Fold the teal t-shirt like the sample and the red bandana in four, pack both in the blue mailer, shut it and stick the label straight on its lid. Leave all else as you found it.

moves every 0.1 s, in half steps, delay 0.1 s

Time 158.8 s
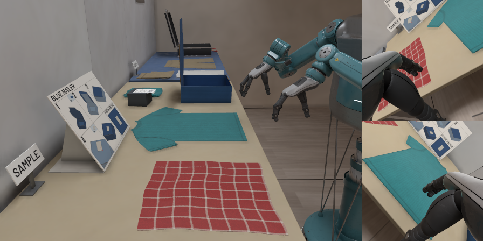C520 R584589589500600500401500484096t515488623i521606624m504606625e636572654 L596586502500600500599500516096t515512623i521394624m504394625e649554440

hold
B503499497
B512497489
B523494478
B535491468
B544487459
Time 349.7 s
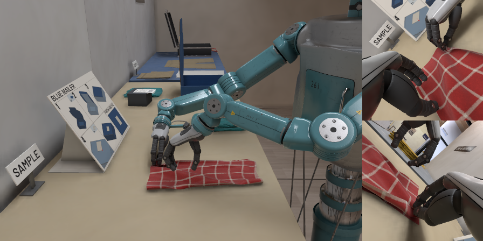C520 R481619483486588454489453413000t517545622i524553624m505549625e551572550 L504609455501600501599499483044t515483624i521424626m504423625e588569412

R509500484500496500500 L512502487500496500500 B504501491
R513500477500494500500 L516500482500494500500 B506502488
R514500472500494500500 L520500478500494500500 B508502485
R515500468500492500500 L523500475500494500500 B509502482
R518500465500492500500 L527502473500492500500 B509503480
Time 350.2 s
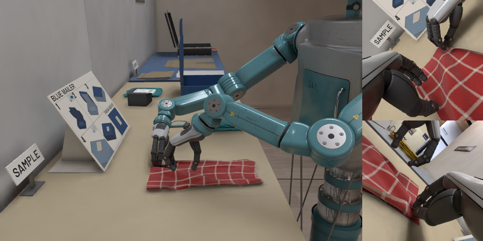C520 R481619482486588454489453413000t517545622i524553624m505549625e551573551 L504609455500600501599500483044t515483624i521424626m504423625e586571408

R520500467500492500500 L530502473500492500500e521508468 B510503479
R522500464500492500500 L531500469500492500500e521508465 B510503479
R521500462500490500500 L528500469499492499500 B510503479
R520502464499490499500 L527500470499490499500 B510503479
R517498467499492499500 L527500473500492500500 B510502480
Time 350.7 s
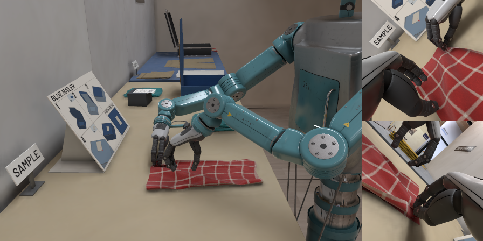C520 R481619483486588454490453412000t517545622i524553624m505549625e552574551 L503609455500600500598500483044t515483624i521424626m504423625e580574402

R517500469500494500500 L524502476500494500500 B508502483
R514500475500494500500 L519500479500494500500 B507502486
R513500480 L516498485 B505502488
R508500485500496500500 L511500488501496499500 B504501491
L507500495
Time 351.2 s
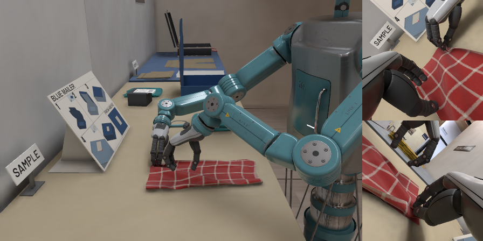C520 R481619483486588454489453413000t517545622i524553624m505549625e552574551 L503609455500600501598500482044t515483624i521424626m504423625e576576398

R501500499
L501500499
hold
hold
hold
hold
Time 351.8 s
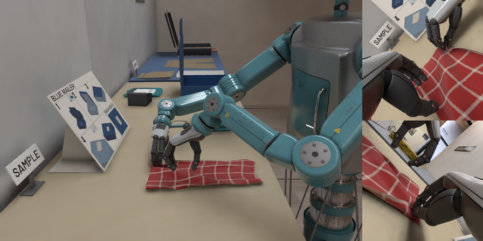C520 R481619483486588454489453413000t517545622i524553624m505549625e552574551 L504609455501600501599500483044t515483624i521424626m504423625e575577398

L493500502
R500500500 L483500504
L473502506500498500500
L468504506
R499500499 L464508507499498501500
R500502497 L461512508499498501500
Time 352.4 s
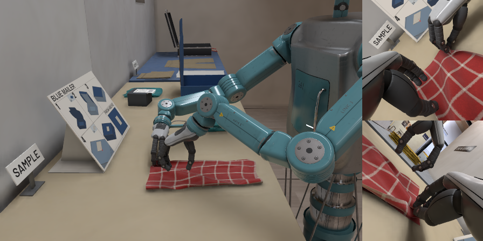C520 R481619483486588454489453413000t517545622i524553624m505549625e552574551 L499609456501600501599499484044t515483624i521424626m504423625e573575401

L464514507499496501500
R500502497 L468516506
R499502499 L475522504
R499504499 L477526501
R500504497 L482528502
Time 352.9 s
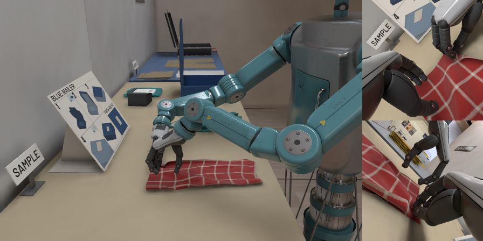C520 R481620482486588454489453413000t517545622i524553624m505549625e551574550 L490613458501600500599499486044t515483624i521424626m504423625e569574407

R500506497 L487528502
R499506499 L492526500
R499504499 L496520499
hold
L500504500
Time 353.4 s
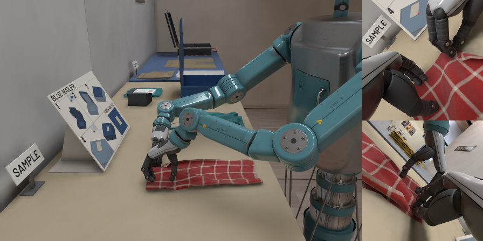C520 R481621482486588454489453413000t517545622i524553624m505549625e551574549 L486620458500600500599500486044t515483624i521424626m504423625e568574410

hold
hold
hold
L500500500500498500500
L500502500
R499504499 L500504500
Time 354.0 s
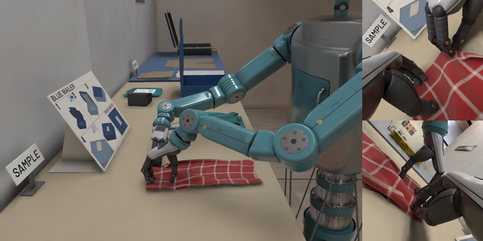C520 R481621482486588454489453413000t517545622i524553624m505549625e551574549 L486621458500600500599500486044t515483624i521424626m504423625e569574410

L500504500
R500502500 L500506500
L500506500499500499500i501500500
L500504500
R500504497
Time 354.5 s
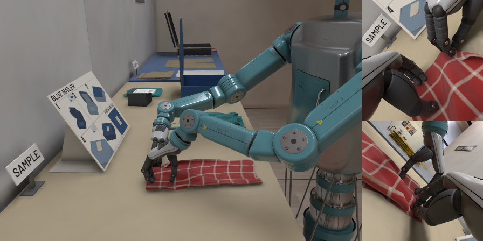C520 R481621482486588454489453413000t517545622i524553624m505549625e551574548 L486621458500600500599500487044t515483624i521424625m504424625e569575410

L501504496
R500502500 L500504492
L499504489
L501504487
L501504487
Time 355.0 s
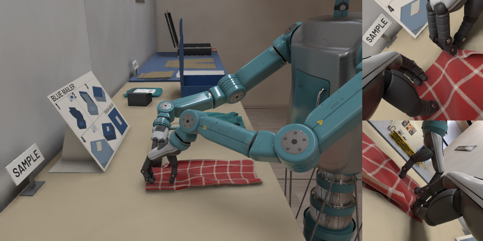C520 R481621482486588454489453413000t517545622i524553624m505549625e551574548 L486621457500600500599500486044t515483624i522424625m504424625e569575410

L501504487
L499504486i499500500
R499504499 L499504486
L499504486
R500502500 L499506486
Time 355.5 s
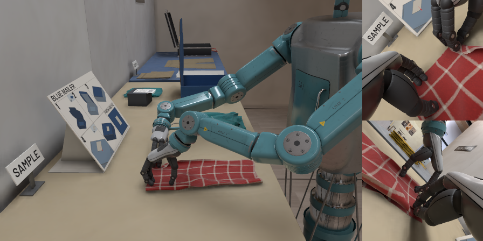C520 R480621482486588454489453413000t517545622i524553624m505549625e551574548 L486621454500600500599500486044t515483624i521424625m504424625e569575408

L499506486
L501504484
R499504501 L501504484i499500500m499500501
L499506486
R500504500 L501506487
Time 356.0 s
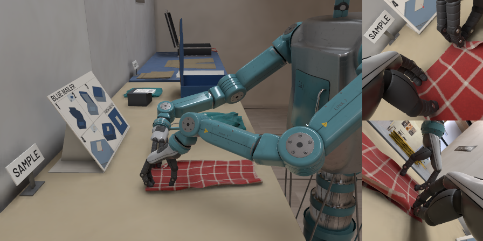C520 R481621481486588454489453413000t517545622i524553624m505550625e551574548 L486621452500600500599500486044t515483624i521424625m504424625e570575406

L501506484
hold
hold
Lm500499500
hold
Li501500500
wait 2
R499504501506500500500 Lt499500500
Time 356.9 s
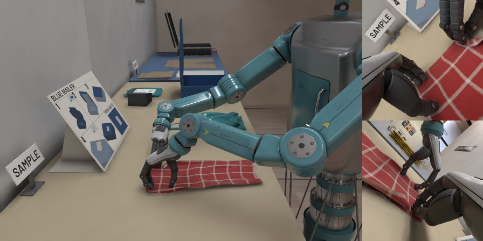C520 R481621481486588454490453413000t517545622i524553624m505550625e551574548 L486621450500600500599500486044t516483624i521423625m504424625e570575405

R499502501510502498500
R497500506517504496500m500490494
R496498507521504495500t502522489i496485493
R495496509527506494500
R495496509531506493500 Li499501500
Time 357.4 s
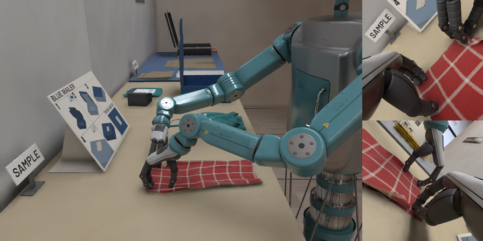C520 R480621482488593466487464407000t516546622i523553624m502551626e550572550 L486621450500600500599500486044t515483624i522423625m504424625e570575405

R495498509531506493500t503522489
R493500510531506493500
R495502512529506494500m504488494
R495500512525506496500t504521489 Lt499501500
R496500510517504496500t503514493i497490495m502491495
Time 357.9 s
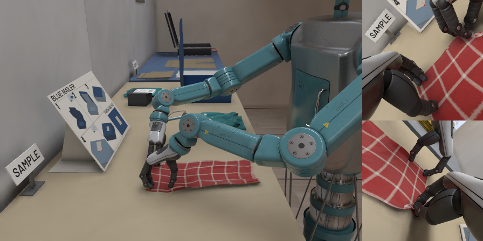C520 R480621485492599492481491402000t515547622i523552624m505552626e546567549 L486621450500600500599500486043t515482624i521424625m504423625e570575405

R498502509511502497500t500501499i498497499m498498497
R498502511507500498500t499488502i499507501m497507499 Lt499502500
R498502511507500498500t501490503i500504502m499504499
R498502511507502498500t502485502i499509501m499508499
R499502507506502497500t501493501i499505500m500503499 Li500499500
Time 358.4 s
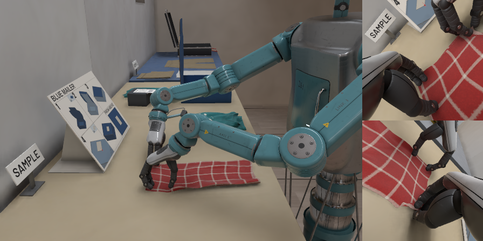C520 R479621488495600501479499402006t515537624i522558626m504558626e544564548 L486621450500600500599500486043t515482624i521424625m504423625e570575405

R499502507506500497500t500492500i499510500m500507500
R499502510507500498500t500499500i499505500m500501500
R499502516t500494500i499509500m500506500
R500502521504502498500t500498500i500505500m500502500 Lt499502500
R500502527501504499500t500494500i500507499m500506500
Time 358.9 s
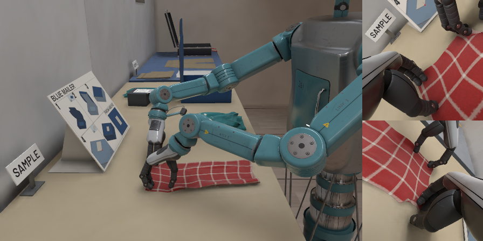C520 R480621491496600505479504402024t515528624i520570626m504565625e544563549 L486621450500600500599500487043t515482624i521424625m504423625e570575405

R500502530500508500500t500497500i500502499m500503500
R501494520499516499500t500495500i500503499m500505500 Li500499500
R500484506496524499500t500496500
R501474496494530497500t500496500i500500501m500503500
R504472493494532497500t500497500m500503500
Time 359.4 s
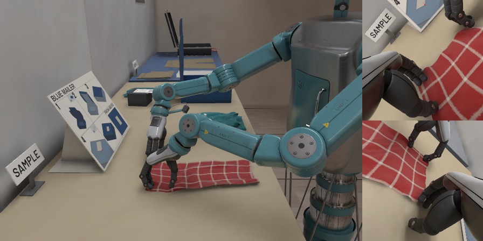C520 R480619495498600504465503406036t515523624i521576625m504571625e545564555 L486621450500600500599500486045t515483624i521424625m504424625e570575405

R504476493494532497500i500498501e505498524
R504484493496532499500t500498500
R502488489499530499500 Lt499501501
R502494489499532499500i501500500m500501500
R501494487499532499500t500499500 Lt500500501
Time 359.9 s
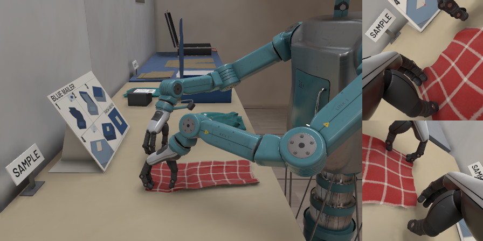C520 R481613493500600501440501420039t515520624i521574626m504574625e547565560 L486621450500600500599500486045t515484625i521424625m504424625e570575405

R501496487500532500500t500499500i500501500m500501500 Li501499501
R502496483500532500500
R503496484500532500500t500499500i500501500m500501500
R502496483500532500500t500499500 Lt500500499
R501498482500532500500i500501500m500501500 Li500498500
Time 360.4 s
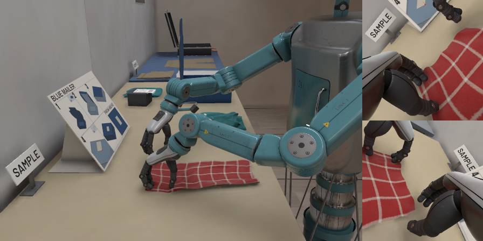C520 R482612490501600500419501441041t515519624i521575626m504575625e548567559 L486621450500600500599500487045t515483625i521424626m504423625e570574405

R501500482500528500500t500499500
R501500484500524500500
R501500487501518501500
R501500490500514500500 Lm500501500
hold
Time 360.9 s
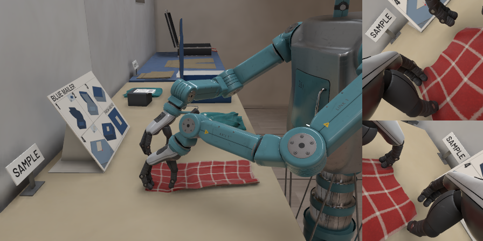C520 R482612485500600500408500460043t515518624i521576626m504576625e548569553 L486621450500600500599500487044t515483624i521424626m504423625e570575405

hold
Li500498500
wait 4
R500502500
hold
hold
hold
R497502497500502500500 L500500500t500499500i500499500
R495502493501504501500 L500494500500504497500i499500500
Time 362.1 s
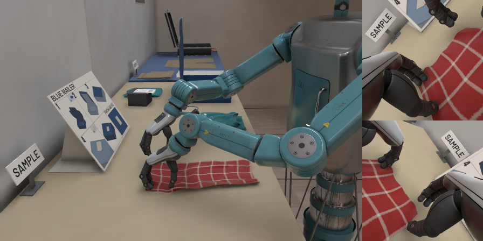C520 R482612485501600500407500462043t515518624i521576626m504576625e549570552 L486621450500600500599500487044t515483624i521424625m504424625e570575405

R494502489501506501500 L499486499501506499500i500501500m500501500
R492502488500506500500 L496480499500508500500
R491504486500506500500 L492484500500512500500
R491506483 L483492501500514500500
R491510483 L475496501500516500500
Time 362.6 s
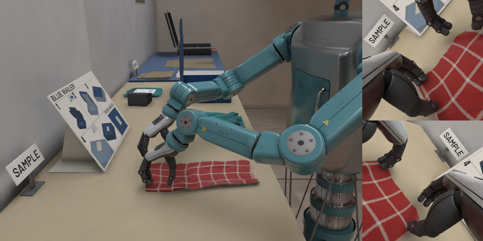C520 R480613482500600500406500467043t515518624i521576626m504576625e548569548 L485617450500600500598500479043t515482624i521424625m504425625e569573404

R491510483 L469496501500516500500
R492514488 L470496503500518500500
R492516490 L476500503500516500500
R497518494 L486506501500510500500
R499518499 L494512500
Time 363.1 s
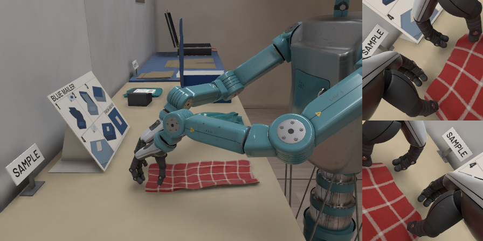C520 R478616479500600501406500467043t515518624i521576626m504576625e547569543 L478617450501600499594499465043t515482624i521424625m504425625e564568407

R500516500 L500514500
R500512500 L501514499
L500508500
hold
hold
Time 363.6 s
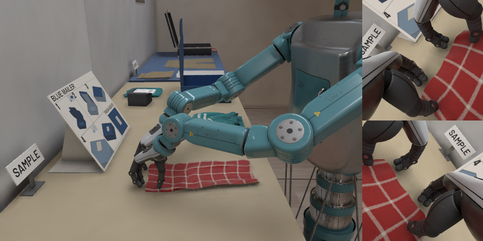C520 R478619479500600501406500467043t515518624i521576626m504576625e548570542 L478620450501600500593499464043t515482624i521424625m504425625e564568408

hold
R500504500 L500502500
R500508500 L500508500501502501500
R501514499500502500500 L497512500
R500514497 L497512500
R499514499 L497512500
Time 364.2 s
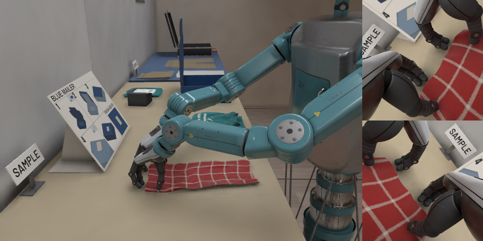C520 R478621478500600500405500468043t514518624i521576626m504576625e548571542 L477621450500600500593500464043t515483624i521424625m504425625e564568409

R500514500
R501512501500500500500t502501500 Lt500498500
L501510499
R500510503 Lt501497500
Rt503501501 L500508497
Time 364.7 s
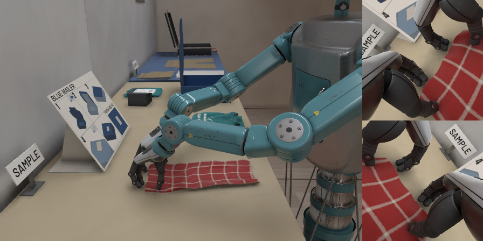C520 R478621478500600500405500468044t514517624i521576626m504576625e549571541 L477621450500600500593500464044t514483624i521424625m504425625e564568409

Lt501497500
Rt503502500i500500499 Lm500499500
R500510500t503502500 Lt501497500
hold
Rt503501500
Ri500500501 Lt501497500
Rt503501500
R503508503 L501508499
Rt501502500i500499500m500499500 L504508498t500498500i500501500m500501500
R503508503t500505499i500496499m500498499 L504510498t500494499i500504499m500502499
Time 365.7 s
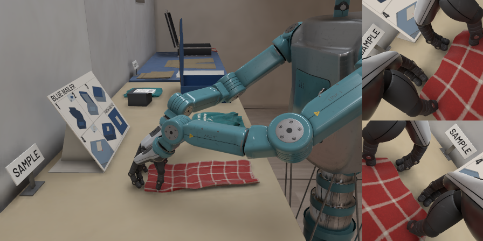C520 R478621478500600500405500468042t516519624i521576626m504576625e549571541 L478621450500600500593500463042t515481624i521424625m504424625e564568409

R506508503t500511499i500492499m500496499 L504510498t501489498i500508499m500505499
Rt501518496i500488497m500493498 L504508496t502481496i499513497m500507498
R503508503t502520496i500488498m500493499 L504508496t503473492i499517496m500510498
R503508503t502523493i499485496m500490498 L504508498t502478493i499515496m500509498
R506506503t502517494i499488497m500492498 L504506498t501485495i500511497m500508499
